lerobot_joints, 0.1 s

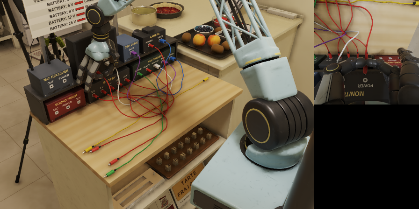R joints 30 41 32 93 -25 48 -68, 794 -86 164, 9 3 -100, 18 98 4, 0, tips 0 -13 158, 30 94 177, 0 7 160, -30 94 176. Torso joints 493. Camera -56 687 832, 48 -65 -59, -81 -59 0
{"j1.pos": 29.6, "j2.pos": 41.2, "j3.pos": 32.1, "j4.pos": 92.9, "j5.pos": -25.1, "j6.pos": 48.2, "j7.pos": -68.2, "grip.pos": 0, "thumb_x.pos": 0.0, "thumb_y.pos": -13.2, "thumb_z.pos": 158.2, "index_x.pos": 30.3, "index_y.pos": 94.3, "index_z.pos": 176.9, "middle_x.pos": 0.0, "middle_y.pos": 7.2, "middle_z.pos": 160.2, "ring_x.pos": -30.3, "ring_y.pos": 94.1, "ring_z.pos": 176.4, "t1.pos": 492.6}

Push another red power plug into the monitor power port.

{"j1.pos": 29.0, "j2.pos": 42.3, "j3.pos": 31.9, "j4.pos": 90.8, "j5.pos": -25.1, "j6.pos": 49.2, "j7.pos": -68.5, "grip.pos": 0, "thumb_x.pos": 0.0, "thumb_y.pos": -9.0, "thumb_z.pos": 155.9, "index_x.pos": 30.3, "index_y.pos": 95.3, "index_z.pos": 176.0, "middle_x.pos": 0.0, "middle_y.pos": 0.2, "middle_z.pos": 156.1, "ring_x.pos": -30.3, "ring_y.pos": 93.8, "ring_z.pos": 176.4, "t1.pos": 492.5}
